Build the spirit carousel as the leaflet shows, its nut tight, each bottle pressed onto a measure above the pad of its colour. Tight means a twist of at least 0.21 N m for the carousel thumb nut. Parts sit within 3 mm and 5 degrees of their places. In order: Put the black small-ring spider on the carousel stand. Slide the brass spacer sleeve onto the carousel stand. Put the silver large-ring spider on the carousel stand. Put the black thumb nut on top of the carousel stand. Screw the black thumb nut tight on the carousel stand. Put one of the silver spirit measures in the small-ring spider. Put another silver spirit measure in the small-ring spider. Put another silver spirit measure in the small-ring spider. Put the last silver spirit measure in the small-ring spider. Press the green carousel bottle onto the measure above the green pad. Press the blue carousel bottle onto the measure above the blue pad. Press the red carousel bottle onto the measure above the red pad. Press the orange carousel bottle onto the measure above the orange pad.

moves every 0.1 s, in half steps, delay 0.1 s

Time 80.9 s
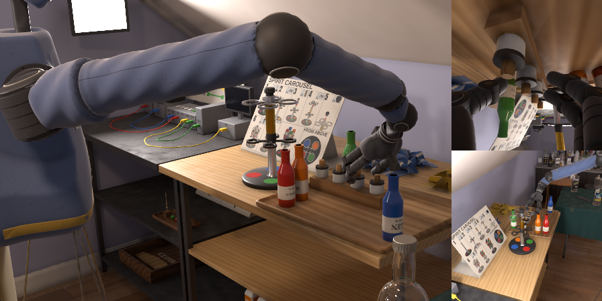C516 R589643671479574564405500469056t500460677i515539678m485538678e522537546

R498496501500502500500
R498500504
R498506511
R499514518
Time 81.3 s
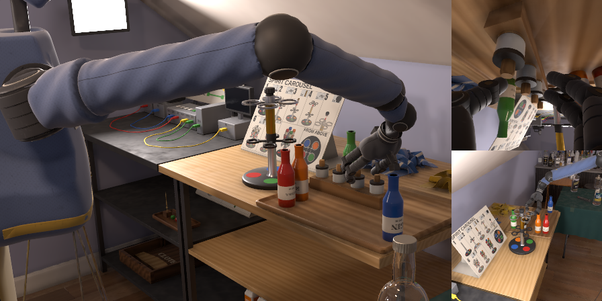C516 R589643671479574564405500469056t500460677i515539678m485538678e522538546

R495520524
R492522523
R491520522
R493514518500500497500t500505500i500495500m500495500
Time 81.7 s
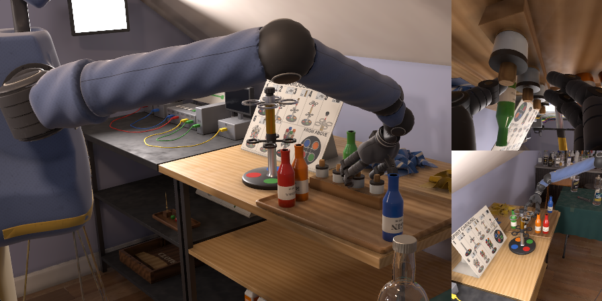C516 R589647676479574564405500469056t500460677i515539678m485538678e524541550

R494508512t500512500i500488500m500488500
Rt500512500i500488500m500488500
Rt500504499i500497499m500497499
Rt500510497i500492498m500492498
